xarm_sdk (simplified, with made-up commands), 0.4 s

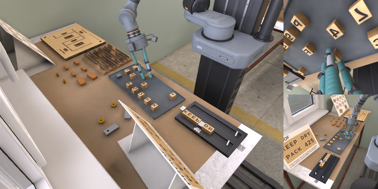R 380 -159 832, 4 47 -88, -7 -88 -47, 31. Base. Camera 948 442 1474, -48 -55 -69, -74 68 -3
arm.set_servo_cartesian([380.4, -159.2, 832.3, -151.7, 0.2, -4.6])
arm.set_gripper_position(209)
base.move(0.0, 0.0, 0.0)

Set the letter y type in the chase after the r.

arm.set_servo_cartesian([383.2, -135.9, 870.3, -151.9, 0.6, -4.6])
arm.set_gripper_position(171)
base.move(0.0, 0.1, 0.0)
